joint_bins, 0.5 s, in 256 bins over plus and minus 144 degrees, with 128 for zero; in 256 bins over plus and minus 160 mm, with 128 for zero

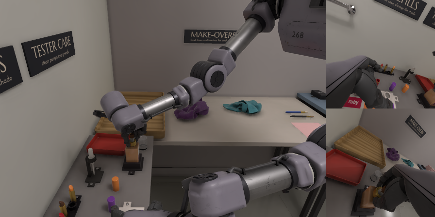R joints 44 -6 34 -28 -108 140, 538 -298 113, 0 0 -100, -72 -69 0, 26, tips 15 25 124, 22 65 126, 5 66 126, -11 40 66, -27 38 60. L joints 28 -6 64 51 -59 -1, 623 26 147, -11 -81 -58, -99 14 0, 54, tips 15 0 124, 25 -93 126, 5 -43 74, -11 -40 66, -27 -38 59. Torso joints 639. Base. Camera 710 364 574, -38 -82 -43, -91 41 2

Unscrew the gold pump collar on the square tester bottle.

118 126 143 116 135 104 19 130 149 122 127 120 125 128 121 124 128 128 124 128 128 125 128 128 128 128 128 128 142 128 128 128 128 128 128 128 128 128 128 128 128 128 128 128 128 128 128 128
